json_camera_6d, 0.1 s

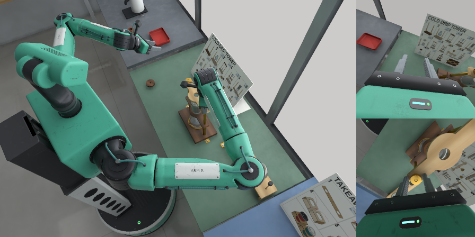R 123 -51 1072, 9 48 87, 13 -87 47, 39. L -117 -375 1221, 67 -11 74, 60 67 -44, 46. Base. Camera 1215, -8 -49 -87
{"right": {"position": [0.123, -0.051, 1.072], "rotation": [-0.987, -0.071, 0.144, 0.132, -0.872, 0.472], "gripper": 0.039}, "left": {"position": [-0.117, -0.375, 1.221], "rotation": [0.444, -0.735, -0.512, 0.596, 0.669, -0.443], "gripper": 0.046}, "base": [0.000, 0.000, 0.000]}

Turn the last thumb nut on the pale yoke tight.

{"right": {"position": [0.123, -0.051, 1.072], "rotation": [-0.932, 0.349, -0.099, -0.351, -0.805, 0.479], "gripper": 0.039}, "left": {"position": [-0.117, -0.376, 1.221], "rotation": [0.444, -0.735, -0.512, 0.596, 0.670, -0.443], "gripper": 0.046}, "base": [0.000, 0.000, 0.000]}
